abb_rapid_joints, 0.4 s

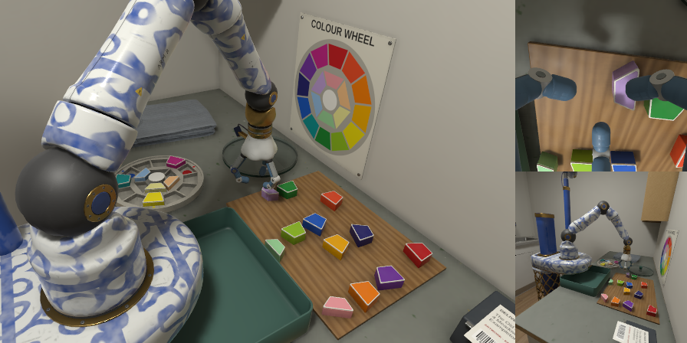R joints -33 44 -7 101 10 34 41, 487 222 67, 2 2 -100, 92 -38 1, 47, tips 0 -32 133, 27 16 133, -28 16 133. Torso joints 583. Base. Camera 71 -413 614, 45 69 -56, 85 -53 3
MoveAbsJ [-32.6,43.9,-7.2,101.2,10.3,34.0,41.3], vmax, fine, tool0;
g_MoveTo 47.5;
Set_thumb [0.0,-31.6,132.7];
Set_index [27.1,15.8,132.9];
Set_middle [-27.9,16.3,133.2];
Set_torso [583.3];
Set_base [0.0,0.0,0.0];

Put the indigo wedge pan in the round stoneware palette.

MoveAbsJ [-17.3,46.2,-6.8,95.6,8.9,38.1,27.9], vmax, fine, tool0;
g_MoveTo 47.6;
Set_thumb [0.0,-31.5,132.7];
Set_index [26.9,15.9,132.8];
Set_middle [-27.9,16.4,133.1];
Set_base [0.0,0.1,0.0];
